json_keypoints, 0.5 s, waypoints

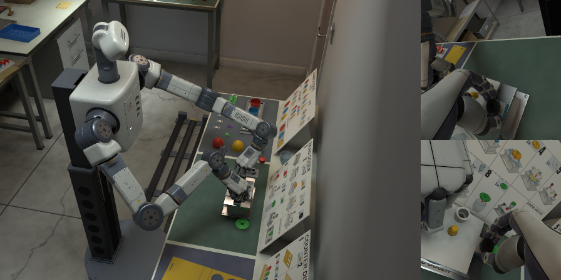R 566 -79 99, 0 0 -100, 100 -10 0, 17, tips 12 29 124, 23 63 125, 5 61 125, -10 43 56, -22 42 51. L 566 62 100, 0 0 -100, 63 78 0, 33, tips 15 -22 125, 24 -70 126, 6 -71 125, -10 -40 66, -21 -39 59. Base. Camera 667 -1271 1405, -14 75 -64, 98 19 2
{"right": {"points": [565.2, -78.3, 219.2, 547.1, -76.8, 99.1, 584.3, -80.4, 99.3], "thumb": [12.1, 29.5, 124.1], "index": [23.5, 63.2, 125.3], "middle": [5.0, 60.5, 124.8], "ring": [-10.1, 42.5, 56.0], "little": [-22.0, 42.1, 50.7]}, "left": {"points": [566.5, 61.8, 220.2, 582.9, 82.5, 100.1, 549.6, 41.0, 100.2], "thumb": [15.2, -22.5, 124.6], "index": [23.8, -70.5, 125.7], "middle": [6.2, -70.9, 125.1], "ring": [-10.3, -40.3, 65.9], "little": [-21.5, -39.1, 59.3]}, "base": [0.0, 0.0, 0.000]}

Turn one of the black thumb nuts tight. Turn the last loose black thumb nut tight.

{"right": {"points": [565.2, -78.5, 219.2, 554.1, -77.4, 99.2, 577.2, -79.8, 99.3], "thumb": [29.0, 61.4, 110.1], "index": [20.5, 45.4, 118.4], "middle": [5.5, 48.8, 119.6], "ring": [-9.6, 41.3, 57.0], "little": [-21.6, 42.1, 50.6]}, "left": {"points": [566.0, 61.8, 221.1, 582.3, 82.3, 101.1, 549.1, 40.8, 101.2], "thumb": [15.3, -22.3, 124.7], "index": [23.8, -70.4, 125.7], "middle": [5.5, -70.4, 125.1], "ring": [-10.4, -40.1, 65.7], "little": [-21.2, -39.2, 59.2]}, "base": [0.0, 0.3, 0.000]}
